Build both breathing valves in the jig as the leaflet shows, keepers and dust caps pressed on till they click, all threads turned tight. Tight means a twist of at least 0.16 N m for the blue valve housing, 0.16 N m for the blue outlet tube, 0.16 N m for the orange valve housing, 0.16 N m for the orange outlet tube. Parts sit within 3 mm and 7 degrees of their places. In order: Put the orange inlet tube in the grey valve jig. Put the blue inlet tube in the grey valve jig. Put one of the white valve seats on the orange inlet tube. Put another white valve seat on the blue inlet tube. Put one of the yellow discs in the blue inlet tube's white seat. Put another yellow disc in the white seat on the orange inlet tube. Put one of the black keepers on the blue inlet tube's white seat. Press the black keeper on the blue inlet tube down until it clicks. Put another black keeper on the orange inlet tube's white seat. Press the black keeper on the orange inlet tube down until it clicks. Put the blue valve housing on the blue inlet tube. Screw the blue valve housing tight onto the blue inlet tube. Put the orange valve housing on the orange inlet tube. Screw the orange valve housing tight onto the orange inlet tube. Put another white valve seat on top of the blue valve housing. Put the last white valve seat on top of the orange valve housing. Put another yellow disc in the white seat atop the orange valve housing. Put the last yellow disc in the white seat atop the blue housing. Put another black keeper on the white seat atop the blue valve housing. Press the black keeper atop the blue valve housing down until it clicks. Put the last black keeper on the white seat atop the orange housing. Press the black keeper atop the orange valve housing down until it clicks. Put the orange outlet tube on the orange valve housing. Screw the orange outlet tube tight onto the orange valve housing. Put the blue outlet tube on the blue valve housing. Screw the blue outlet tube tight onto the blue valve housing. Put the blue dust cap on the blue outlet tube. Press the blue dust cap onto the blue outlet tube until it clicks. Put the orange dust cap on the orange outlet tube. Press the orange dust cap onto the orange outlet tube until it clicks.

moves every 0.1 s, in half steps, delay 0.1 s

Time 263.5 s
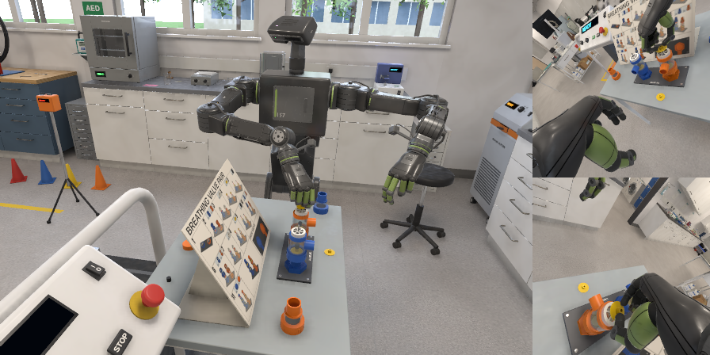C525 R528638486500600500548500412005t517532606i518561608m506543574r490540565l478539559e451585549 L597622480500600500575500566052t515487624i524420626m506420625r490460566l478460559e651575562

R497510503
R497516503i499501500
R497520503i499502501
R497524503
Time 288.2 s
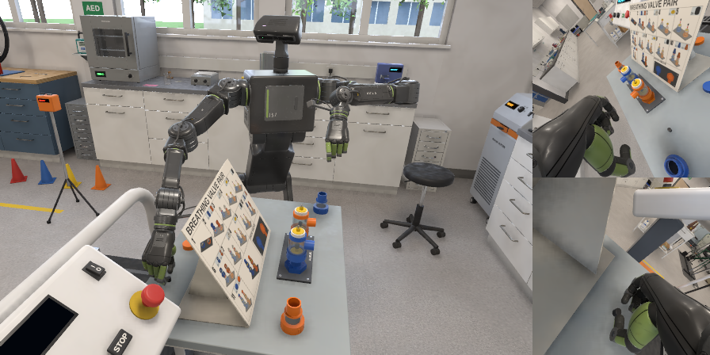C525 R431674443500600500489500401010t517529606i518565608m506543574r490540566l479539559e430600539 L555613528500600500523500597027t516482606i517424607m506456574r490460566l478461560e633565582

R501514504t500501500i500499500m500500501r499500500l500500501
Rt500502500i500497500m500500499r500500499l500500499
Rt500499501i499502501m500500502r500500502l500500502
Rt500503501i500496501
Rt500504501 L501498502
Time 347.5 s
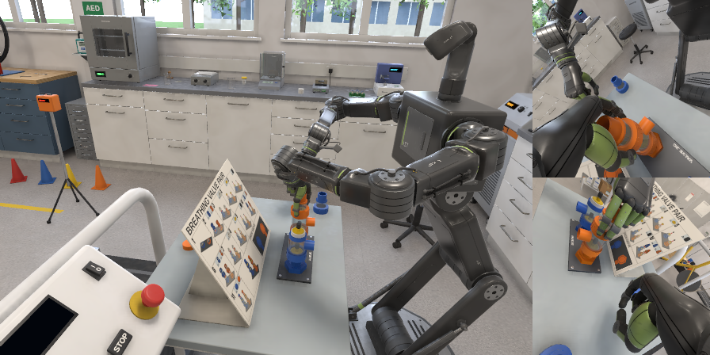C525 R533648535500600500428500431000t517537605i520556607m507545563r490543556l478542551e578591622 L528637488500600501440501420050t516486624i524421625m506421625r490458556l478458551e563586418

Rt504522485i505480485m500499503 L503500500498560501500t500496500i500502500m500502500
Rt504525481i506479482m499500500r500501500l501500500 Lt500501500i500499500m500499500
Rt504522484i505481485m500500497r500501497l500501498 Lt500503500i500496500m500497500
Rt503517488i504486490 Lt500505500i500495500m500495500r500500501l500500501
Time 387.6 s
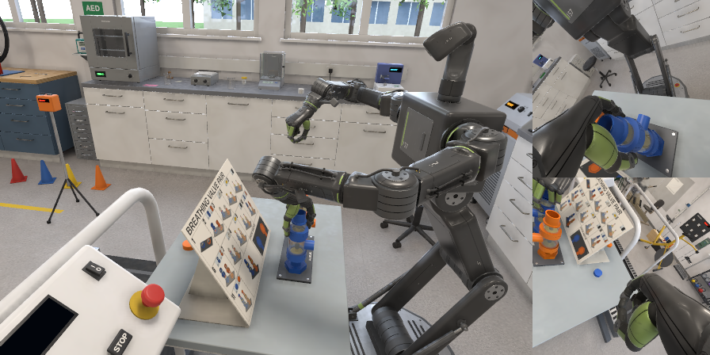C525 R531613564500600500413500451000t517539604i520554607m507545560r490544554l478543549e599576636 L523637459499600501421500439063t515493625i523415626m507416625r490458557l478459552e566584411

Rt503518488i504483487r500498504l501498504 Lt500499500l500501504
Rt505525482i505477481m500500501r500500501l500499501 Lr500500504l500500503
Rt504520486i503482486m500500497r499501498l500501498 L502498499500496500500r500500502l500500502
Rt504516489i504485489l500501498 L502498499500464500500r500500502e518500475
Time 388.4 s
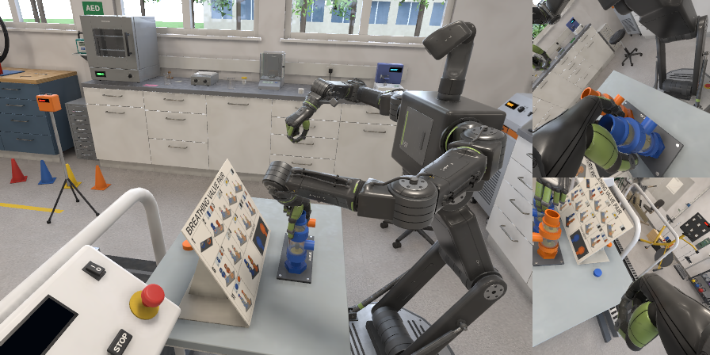C525 R531613564500600500413500451000t516541603i519551606m507545561r490544555l478542550e599575636 L522637458499600500469500405065t515493624i524414625m507413625r490459566l478460558e578584396

Rt501496501i501504502m500500501r499500500l500500501 L503496497500392500500l500501501
Rm500499504r500499502l501499503 L503496497501402502500e550468457
Rt501501499i500499499m500499506r500498504l501498504 L502496499501418502500
Rt502514492i502487491m500499505r500498504l501498504 L502498499502426499500
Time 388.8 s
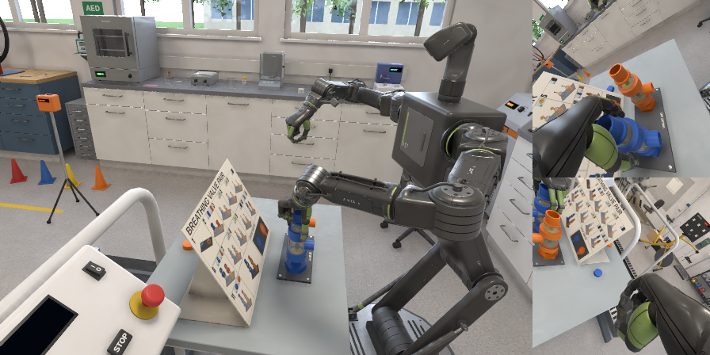C525 R531612564500600500413500451000t517538604i521555607m507545562r490543556l478542551e598575636 L522637458499600500543500410065t515493624i524413625m507413625r490459566l478461560e589578386

Rt504523484i504479483r500499502l501499502 L504500499502428499500
Rt504522484i505480484m500500499r500501499l500501499 L506498501500430500500e512516493
Rt503518487i504483487m500500497r500501497l500501498 L503496500500430500500e504538499
Rt503514491i504487491l500501498 L502498499500420500500e493558511
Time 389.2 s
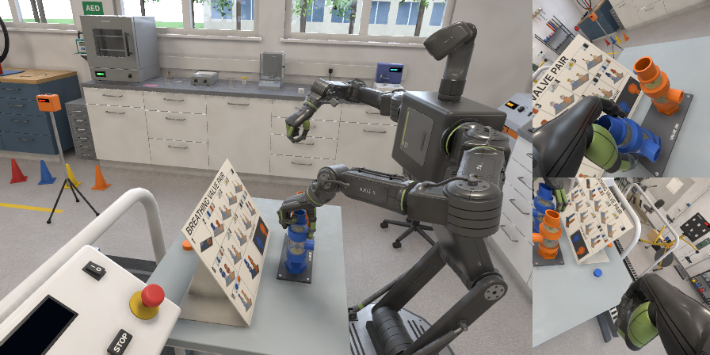C525 R531613564500600500413500451000t518542603i519552606m507544565r490542558l478541553e598576635 L523637458500600500583500444065t515493624i524413625m507413625r490459566l478461560e591581385

Rt502509493i503491493m500500497r500501498l500501498 L502498499498406501500e475558526
Rt501505496i502495496m500501497r500501498l500501498 L503498497498396501500
Rt500500499i501499499r500501498l500501498 L502496499498392501500t500499500i500501500m500501500
Rt499496502i500503502r500501498 L503496500498390501500t500497500m500502500
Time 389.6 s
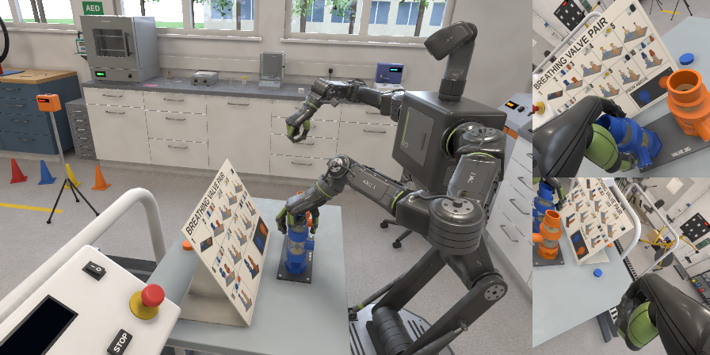C525 R531613564500600500413500451000t518541603i521552605m507545561r490543555l478542550e598575635 L523637457500600501599500512065t515493624i524414625m507413625r490459566l478461560e583591393

Rm500500502r500500501l501499501 L503498500497390500500t500490500i500505500m500505499r500500498l501500498e426518584
Rt500497501m500499504r500499503l501498503 L503498500497418500500t500496500i500502500m500502500r500501500l501500500e445502563
Rt502511493i502490493m500499506r500498505l501498504 L503498500497464500500t500489499i500507500m500506499r500500498l500499498
Rt504522485i505481484m500500504r500499503 Lt500503500i501500500m500500501r500500501l500500501
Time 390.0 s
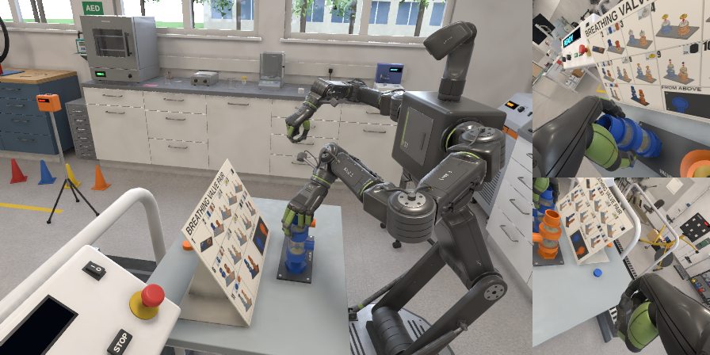C525 R531613565500600500413500451000t517538605i520554607m507544563r490543556l478541551e598575636 L523637458499600501570500571055t515487625i523417625m507417625r490460565l479461559e572593405

Rt505524482i506479482m500501500r500500501l501500500 Li500499500m500499500
Rt504519487i505483487m500500497r500501497l500501498 L503498497t500505500
Rt503515490i504486490m500500497 Lt500496500i500505500m500505500
Rt502510493i503490493m500500497l500501498 Li500505500m500505500
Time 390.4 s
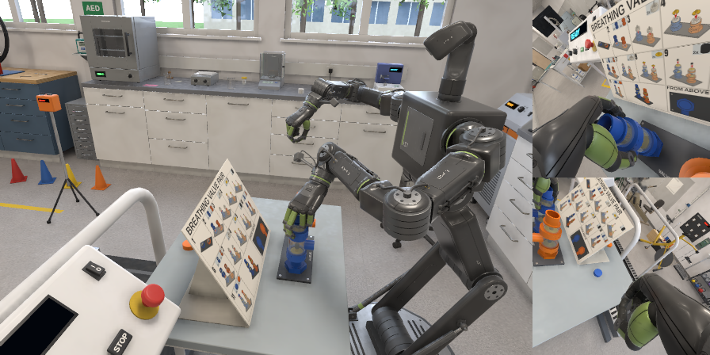C525 R531613564500600500413500451000t518542604i519552606m507544564r490543557l478541552e598575636 L524637457499600500570500572058t515490624i524417625m507417625r490460566l479461559e572593405

Rt501506496i502494496m500501497r499501498l500501498 L500500497i500505500m500505500e497488500
Rt500501499i501499499r499501498 Li500501500m500501500e496480498
Rt500496501i500503501m500501498r500501498l500501498 L503500497502508499500t500489499i499505499m500504499r500500498l500500498
Rm500500501r500500501l500500501 L502500499500544497500t501481497i499508499m500508498r500500497
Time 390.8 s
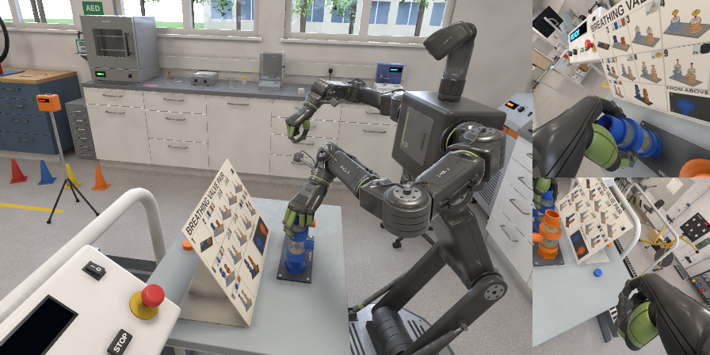C525 R531613564500600500413500451000t518541604i522552606m507545561r490544554l478542549e598575636 L523637457499600500570500571053t515488625i524420626m507420625r490460566l479461559e572590404

Rt500497501m500499504r500499503l501499503 L500500497502586499500t501479497i499510499m500510498l501500497
Rt501509495i501491495m500499506r500498505l501498504 L500500497502606499500t501479497i499511499m500510498r500500497l501499497
Rt503520486i504482486 L502500496502608499500i499512499r500500497
Rt504524482i504479482m500500501r500500501 L502500499503602500500r500500497l501500498
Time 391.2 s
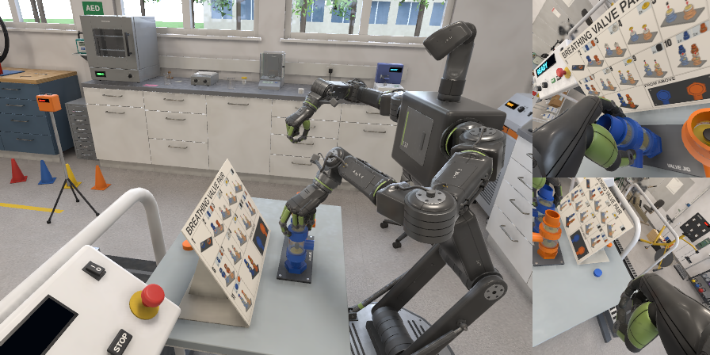C525 R531613564500600500413500451000t518541603i521551605m507544565r490542558l478541552e598575636 L523637457501600499599499516050t515486624i524420625m506421625r490460562l479461556e585587391

Rt504519486i504483486m500500497r500501497l500501498 L500500500503594500500t501479496r500500497l500500498
Rt503515490i504487490r500501497 L500500500502588499500e528468474
Rt502511493i503490493 L500500500502580499500r500499497l500500498e510454487
Rt502506496i502494496m500501497r500501498l500501498 L500500500503574500500
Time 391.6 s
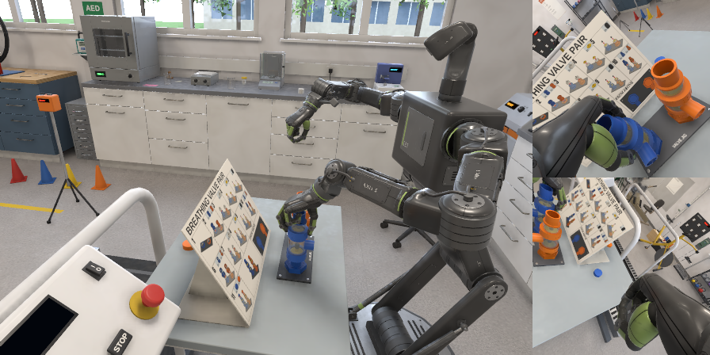C525 R531613564500600500413500451000t517542603i519552606m507544563r490543556l478542551e598576635 L523637457501600499586499449050t515486624i524421625m506421625r490460559l479460554e591580385

Rt501501499i501499499r500501498 L499500498503574500500l500499498
Rt500496501i500503502m500501497r500501498l500501498 L500500500500576500500r499499498
Ri497504502m500500501r499500500l500500501 L501498502500576500500
Rm500499504r500499503l501499503 L501500502500586500500
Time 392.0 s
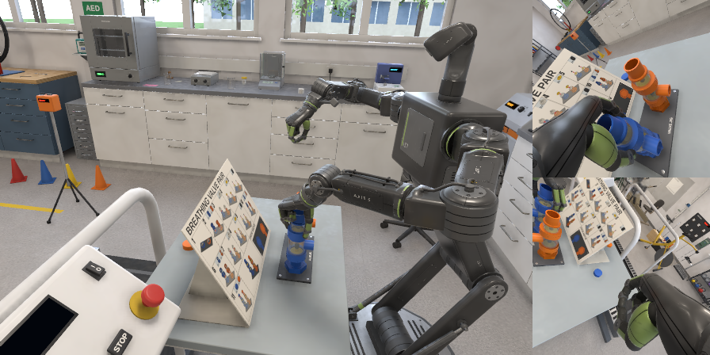C525 R531613564500600500413500451000t517540604i521553607m507546560r490544554l478543549e598576635 L522637458500600500546499411050t516486624i524421625m507421625r490458557l478459551e588581388

Rt501507496i501493495m499499506r500498505l501498504 L501500502500598500500r500498499l500499499e447514546
Rt503518488i503483487 L504498502500604500500
Rt505525482i505478481m500500501r500500501 L504498502500608500500
Rt504520485i503482486m500500497r500501497l500501498 L504498502500610500500
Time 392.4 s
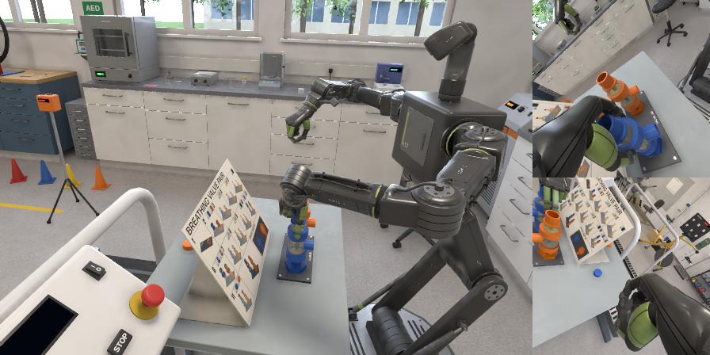C525 R531613564500600500413500451000t517541603i521551605m506545566r490542559l478541553e598575635 L522637458500600500475500403050t516486624i524421626m507421625r490457556l478458550e575585399

Rt504516489i504485489r500501497 L504498502500610500500t500481497i499510499e433494588
Rt503512492i503489492 L503498500499578498500t500491499i500505499m500504499
Rt502508495i502493495m500501497r500501498l500501498 L503498500497532500500t500501500i500499500m500499500
Rt502503498i502497498r499501498 Lt500503500i500497500m500497500
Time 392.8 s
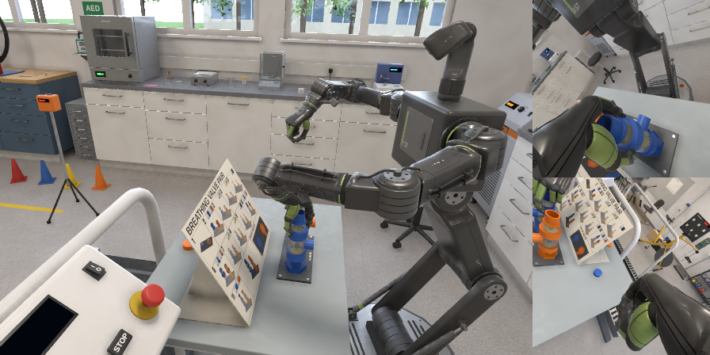C525 R531613565500600500413500451000t516542603i519551606m506545562r490543556l478542551e599575636 L523637459500600501422501438051t516486624i524420625m507421625r490457556l478458550e566584412

Rt501498500i501502500m500501497r499501498l500501498 Lt500504500i500495500m500495500
Rt501496501i501504502m500501500l501500500 L502498496500502500500t500506500i500493500m500493500r500501502l500500502
Rm500499504r500499502l501499502 Lt499505500i500496500m500495500r500502506l500501503
Rt501505497i500495497m500498506r500498504l501498504 Lt499503500r500502504l501502506
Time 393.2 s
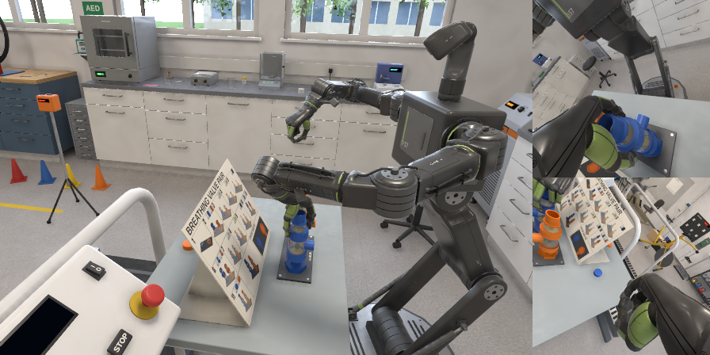C525 R531613564500600500413500451000t517539604i521554607m506546560r489544554l478543549e599575636 L523637458500600500421500439063t516492624i524414625m507415625r490457557l478458551e566584412

Rt503517489i503484488r500498504l501498504 Lt499500500r500502506l500501503
Rt505525481i505477480m500500502r500500502l501499502 Lr500501505l501502503
Rt504520486i505481486m500501498r500501498l500501499 L503496497500498500500r500501505l501501503
Rt503516489i504485489m500500497l500501498 L503498497500466500500r500500502l501501503
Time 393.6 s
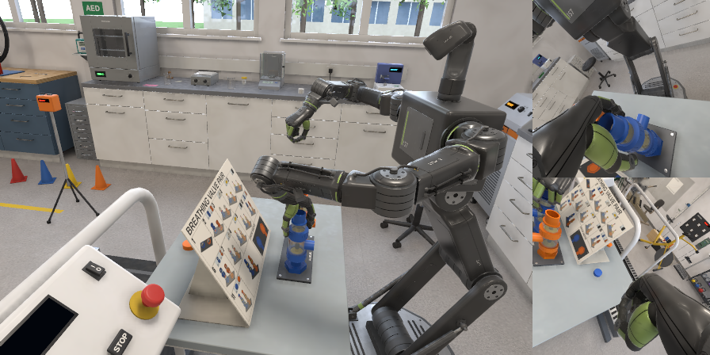C525 R531613564500600500413500451000t517542603i519552605m506544565r490542558l478540553e599575636 L523637459500600500421500439065t515493624i524413625m507414625r490460564l478461556e566584412

Rt503512492i504488492m500500497 L503498497498424501500r500500501
Rt502508495i502493495m500501497r500501498l500501498 L502500496498398501500l500500501e556498423
Rt501503498i502497498m500501497r500501498 L502498496501392502500l500500501
Rt501498500i501501500r500501498l500501498 L502496496501392502500
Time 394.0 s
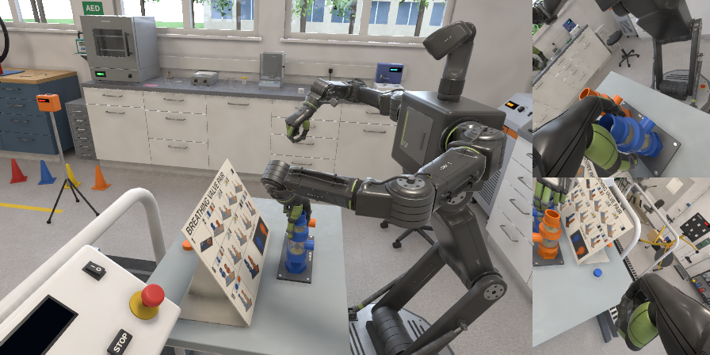C525 R531613564500600500413500451000t517542604i519551606m506545561r490543555l478542550e599575636 L522637458500600499467499406064t515493624i524413625m507414625r490460566l479461559e577584397

Rt500496501i500503501m500501500r500501499l500501500 L503498497501394502500
Rm500500504r500499502l501499502 L502498499501404502500e554480453
Rt501504498i501497498m500499506r500498504l501498504 L502498499501416502500
Rt502516490i503486490r500498504 L502498499501422502500
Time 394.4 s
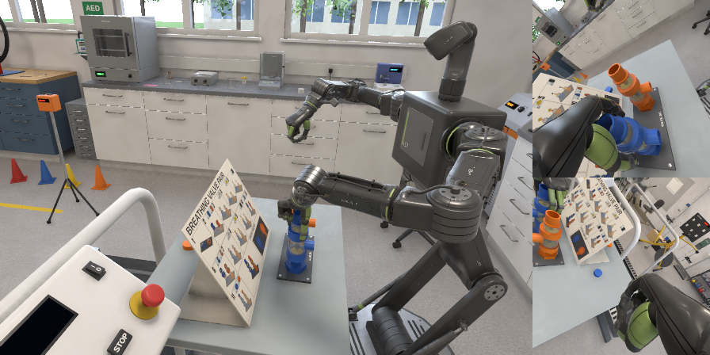C525 R531613564500600500413500451000t517538604i520554607m506545562r490543555l478542550e599575636 L522637457500600499540499408064t515493624i524413625m507414625r490460566l479461559e589580387

Rt505524482i505478482m500499502r500500502 L504498499500424500500
Rt504520485i504482485m500501497r500501498l500501498 L506498501500428500500e509510495
Rt503516489i504485489m500500497 L503498500500428500500e501540504
Rt503512492i504489492 L503500497500418500500e493558514
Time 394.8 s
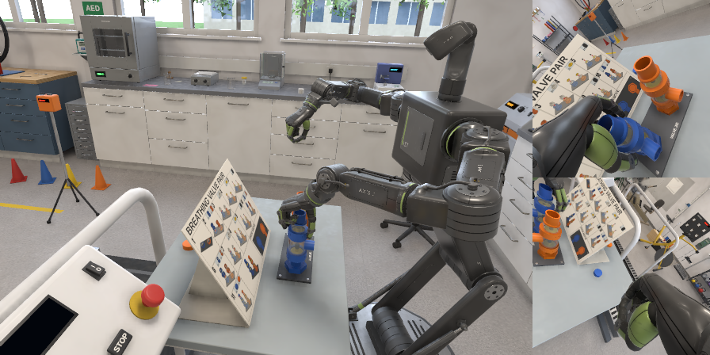C525 R531613564500600500413500451000t517542603i519552605m506545564r490543557l478541552e598575636 L523637457501600500582499443064t515493624i524413625m507414625r490460566l479461559e591583385

Rt502507495i502493495m500501497r500501498l500501498 L502498499498404501500
Rt501503498i501497498m500501497r500501498 L502498499498396501500
Rt501498501i501502501r500501498l500501498 L502496499498392501500t500499500i500501500m500501500
Rt500496502i500504502m500500501l501500500 L503498500498392501500t500497500m500502500
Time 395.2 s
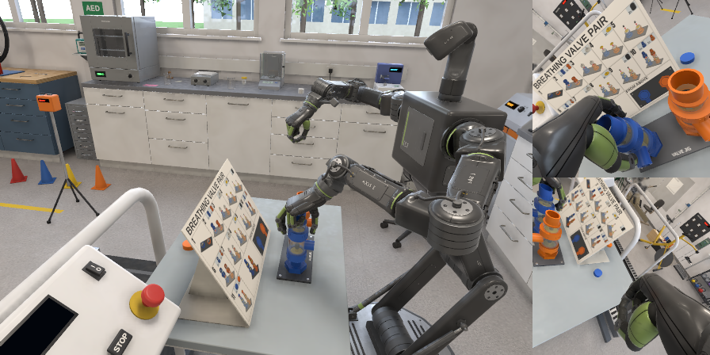C525 R531613564500600500413500451000t517541603i520552606m506546560r490544554l477543549e598575635 L523637457500600501598499522064t515493624i524413625m507414625r490460566l479461559e583591393

Rt500496501m500499504r500499502l501499502 L504498502497390500500t501490500i499505500m500505500r500500498l500499499e428522582
Rt501504498i501496498m500499506r500498504l501498504 L504498502497418500500t500496500i500502500m500502500r500500501l500499500e445506566
Rt503516490i504485489m500499505r500498504l501498504 L503498500497464500500t500489499i500507500m500506499r500500498l500499499
Rt505525482i505477481m500500502r500500502l501499502 Lt500503500i501500500m500499500r500500501l500500501
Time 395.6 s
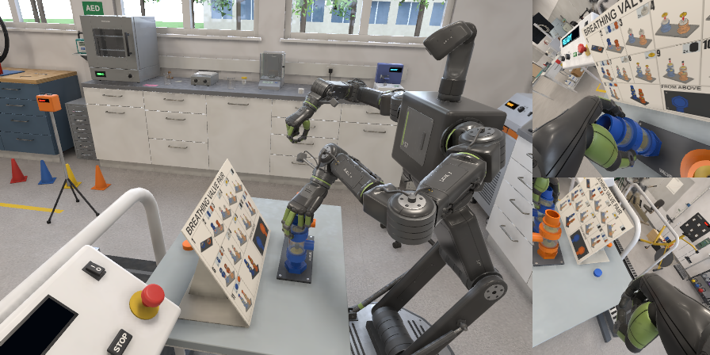C525 R531613565500600500413500451000t518540603i520552606m506545565r490542557l478541552e598575636 L523637458499600501571500571055t515487625i524417626m507417625r490460565l478461559e573594405

Rt504521485i505481485m500500497r499501498l500501499 L505498496499500498500t500504500i500499500m500499500
Rt503517488i504485488m500500497l500501498 Lt500505500
Rt503512491i504488491m500500497
Rt502508494i503492494m500501497r500501498l500501498 Lt500495500i500505500m500505500
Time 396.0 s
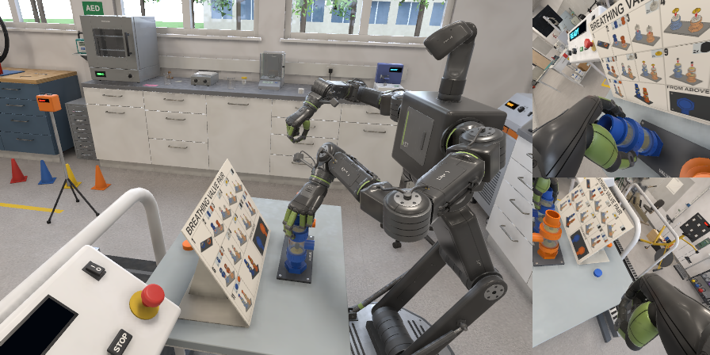C525 R531613564500600500413500451000t517542604i519552606m507544563r490543556l478541551e599575636 L524637457500600500570500571058t515490624i524417626m507417625r490460566l478461560e573593405

Rt501503497i502497497r500501498 Li500505500
Rt501499500i501501500m500501497r500501498l500501498 L502500499i500505500m500505500e496488501
Rt500496502i500504502m500501500r500501499l500500499 Lt500499500i500501500m499500500e494480499
Rt500496502m500499503r500499502l501499502 L500498497500504500500t501492499i500504499m500503499r500500499l501500499
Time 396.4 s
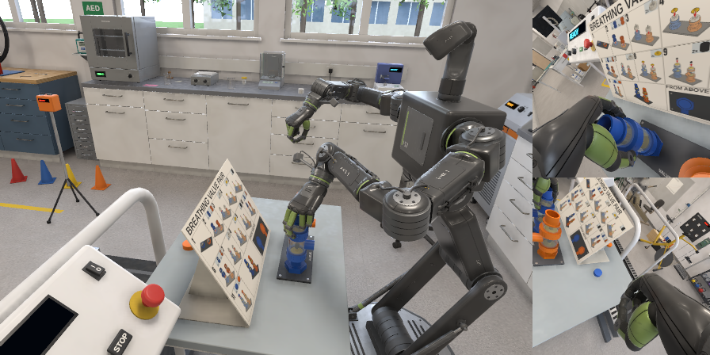C525 R531613564500600500413500451000t518541603i521553606m507546560r490544554l478543549e599575636 L523637458500600500570500571053t515488624i524420626m507420625r490460566l478461560e572591405

Rt500501499i500499499m500499506r500498504l501498504 L500500497500540500500t501484498i499507499m500507499r500500497l501500497e520484471
Rt502514491i503487491m500498505r500498505l501498504 L499500498502584499500t502478497i499510499m500509498
Rt504523483i505479483r500500502l501499502 L500500497502604499500t501480497r500500497
Rt504521484i505481484m500500498r500501499l500501499 L502500496503608500500t501479497i499511499m500510498r500500497l501500498
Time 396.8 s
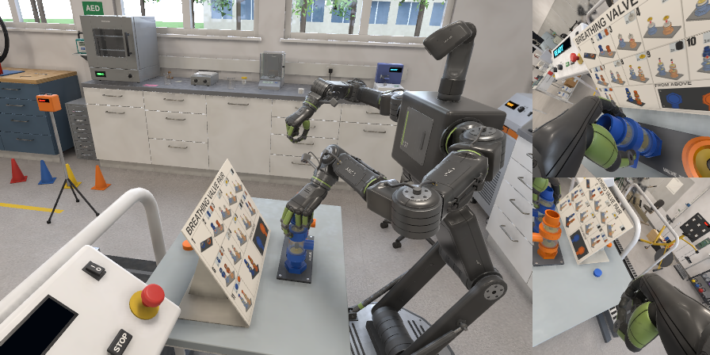C525 R531613565500600500413500451000t518541603i519552605m507544565r490542559l478540553e598575636 L523637458501600500593499537050t515486624i524420625m506421625r490460563l479461557e580588395

Rt503517488i504484488r500501497l500501498 L502500499503602500500l501500498
Rt503513491i504488491m500500497 L500500500503596500500r500500497l500500498
Rt502509494i503491494m500501497r500501498l500501498 L500500500502590499500r500500497l500500498e528476477
Rt501504497i502496497r500501498l500501498 L500500500502582499500e511464488
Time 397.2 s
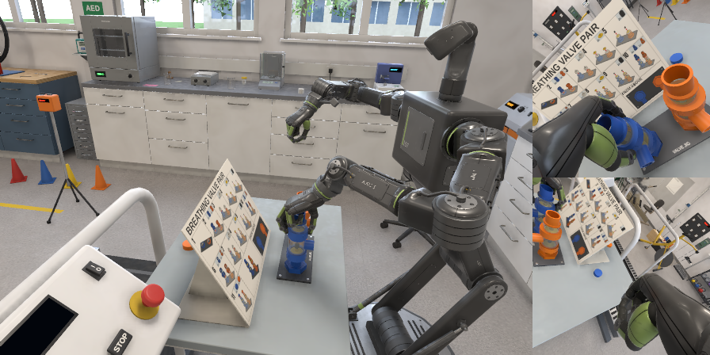C525 R531613564500600500413500451000t517542603i519552605m507544563r490543556l478541551e598575635 L523637457501600499593499464050t515486624i524421625m506422625r490460560l479460555e591584386

Rt500499500i501500500m500501497r500501498 L500500500503576500500r500499498l500499498
Rt500496502i500503502m500501499l500501499 L499500498503574500500
Ri499503502m500500502r500500501l501500502 L500500500501574502500
Rt500498501i500501501m500499505r500499503l501499503 L501500502500576500500t500478496m500509498r499499499l500499499
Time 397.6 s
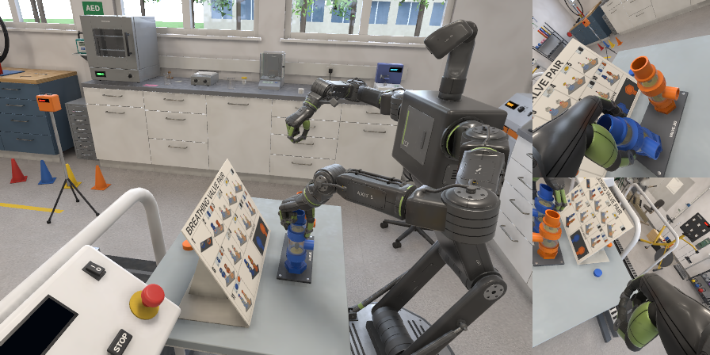C525 R531613564500600500413500451000t517539604i520554607m507546560r490544554l478543549e599575636 L522637457501600500559500419050t516486624i524421625m506422625r490459558l479460552e589581386

Rt502511493i502489493m500498506r500498505l501498504 L501500502500584500500
Rt504522484i505480484r500499503 L501500502500596500500e446510544
Rt504523482i505480482m499500500r499500500l501500500 L504498502500604500500t500479496r500499499l500499499
Rt503519487i505484487m500500497r500501497l500501498 L504498502500608500500
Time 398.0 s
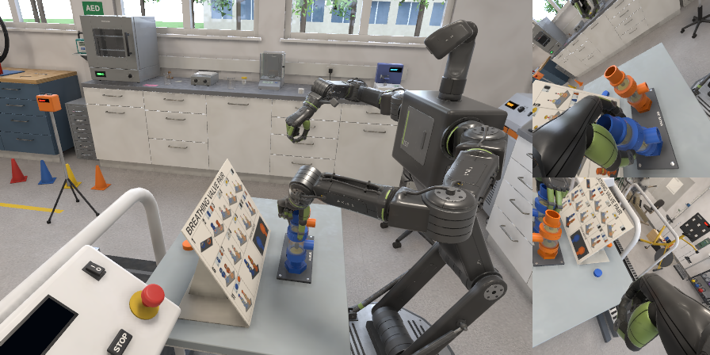C525 R531613564500600500413500451000t518541603i519551605m507544566r490542559l478541553e598575636 L522637458500600500497500400050t515486624i524421625m506422625r490459557l478459552e579584395

Rt503514490i504487490 L504498502502610499500
Rt502510493i503491493m500500497r500501498l500501498 L504498502499610498500t499480497r500499499e431494590
Rt501505496i502495496m500501497r500501498l500501498 L504498502497582500500t500490499i500505499m500504499
Rt500501499i501499499r499501498 L503498500497538500500t500501500i500499500m500499500r500501500
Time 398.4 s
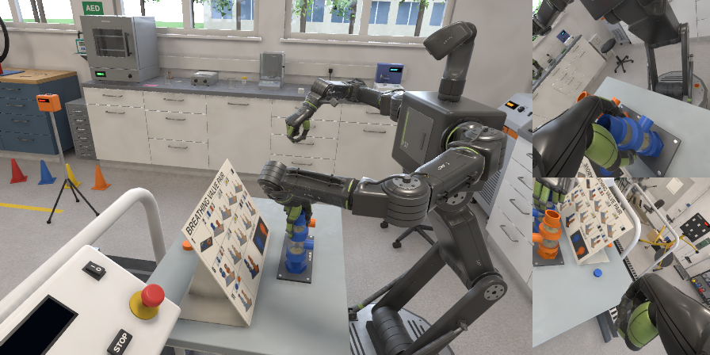C525 R531613564500600500413500451000t518542603i519552606m506544562r490543556l478542551e599575636 L522637459500600501427500432050t515486624i524421625m506422625r490458556l478458551e566584411

Rt499496502i500504502m500501498r500501498l500501498 Lt500502500i500497500m500498500r500501501
Rm500501501r500500501l500500501 L503498495t500504500i500496500m500496500
Rt500497501m500500504r500499503l501498503 Lt500506500i500493500m500493500r500501502l500501501
Rt502510494i502490494m500499506r500498504l501498504 Li500495500r500501506l501502505
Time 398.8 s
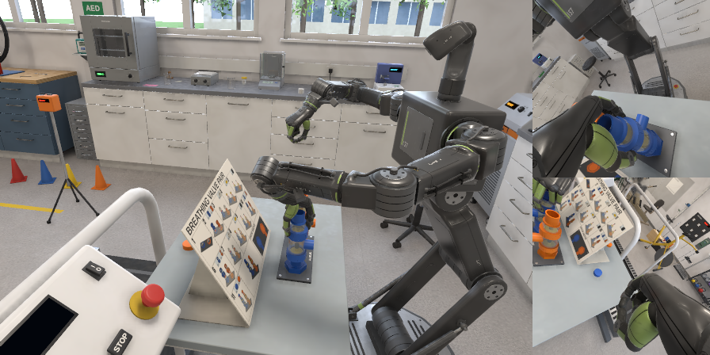C525 R531613564500600500413500451000t517538605i520555607m506545562r490543556l478542550e599575636 L523637458500600500421500439059t516490624i524416625m506417625r490459557l478458551e566584412

Rt504521485i505480485m500499504 Lt500503500i500498500l500501503
Rt504524482i506479482m500500501r500500501l500500501 Lm500499500l501502505
Rt503518487i504483487m500500497r500501498l500501498 Lr500500502l500500503
Rt503514490i504487490 Lr500500502
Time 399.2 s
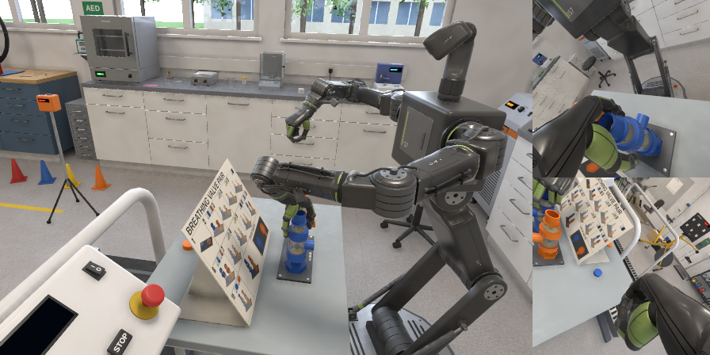C525 R531613564500600500413500451000t518542603i519552605m506544565r490542558l478541553e599575636 L522637458500600500421500439065t515493624i524414625m506414625r490460562l478460556e566584412

Rt502510493i503490493m500500497r500501498 L503498497500472500500t500499500r500500502l500500502
Rt501505496i502494496m500501497r500501498l500501498 L502498499500428500500r500500502
Rt500500499i501499499r499501498 L502498496501400502500r500500502e558504422
Rt499496501i499503502m500501498r499501498l500501498 L503498495501392502500l501500501
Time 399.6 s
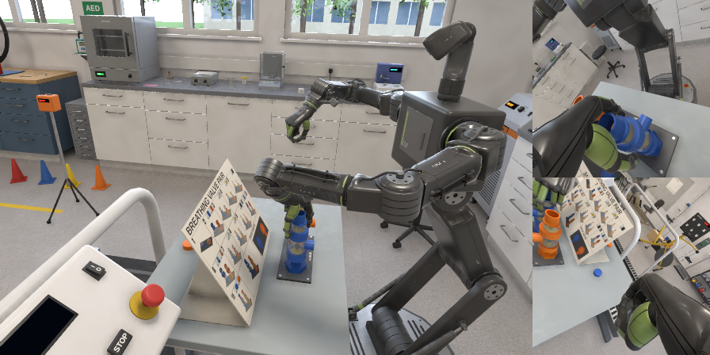C525 R531613565500600500413500451000t518542603i521552605m507545561r490544555l478542550e599575636 L522637459500600499447499415064t515493624i524414625m506414625r490460565l478460558e573585402

Rt499496501i498504502m500500502r499500500l501500501 L502498496501392502500r500500501
Rm500499504r500499503l501498503 L502498499501394502500l500501501e562482439
Rt502510494i502490493m500499506r500498504l501498504 L502498499501402502500
Rt504521486i504480485 L503496500501416502500
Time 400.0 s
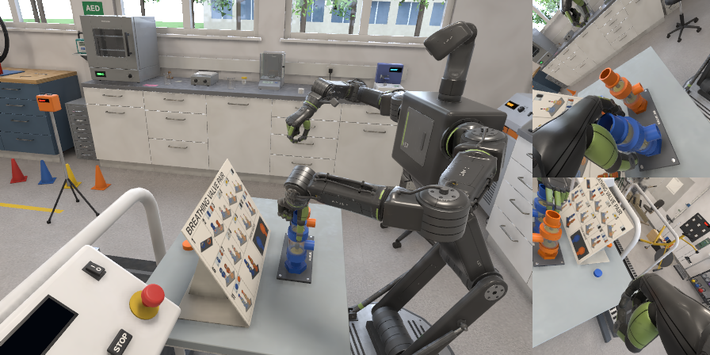C525 R531613564500600500413500451000t517538604i520555607m507545563r490543556l478542551e598576636 L522637457500600499524499403064t515493624i524414625m506414625r490460566l479461560e586582388

Rt505524482i506479482m500500501r500499500l500500501 L503496500500426500500
Rt503519487i504483487m500500497r500501498l500501498 L504498499500428500500
Rt503515490i504486490 L504498499500426500500e514508491
Rt502510493i503490493r500501498 L504500499500428500500e506536501
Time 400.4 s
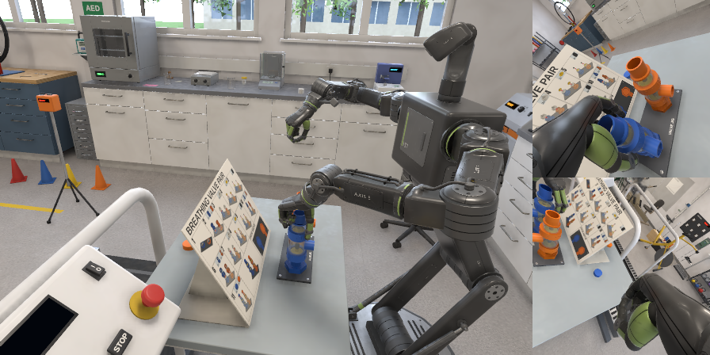C525 R531613564500600500413500451000t518542603i519552606m507544564r490543557l478541552e598576635 L522637457501600500572499431064t515493624i524414625m506414625r490460566l478461560e591580385

Rt501506496i502494496m500501497r500501498l500501498 L502500499498420501500e495556512
Rt500501499i501498499r500501498 L502498499498408501500
Rt499496501i499503501m500501497r500501498l500501498 L502498499498398501500
Ri497504502m500500501r500500501l501500501 L502496499498392501500
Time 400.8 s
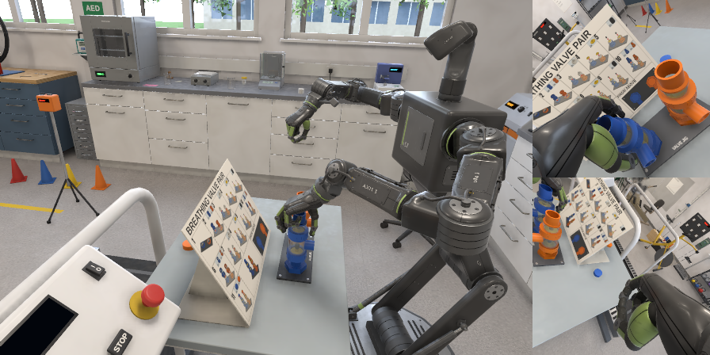C525 R531613564500600500413500451000t518541603i522552606m507545560r490544555l477543549e598575636 L523637457501600500599499488064t515493624i524414625m506414625r490460566l478461560e587589390

Rm500499504r500499503l501499503 L503498500498390501500t500498500i500501500m500501500
Rt501508496i501492496m500499506r500498504l501498504 L504498502496390501500t500491500i499504500m500504500r500500499l501499499
Rt503519488i504482487 L504498502496412501500t500497500i500502500m500502500r499500500l501500500e442514571
Rt505524482i506478481m500500501 L503498500497456500500t500490500i500506500m500506500r500500498l500500498
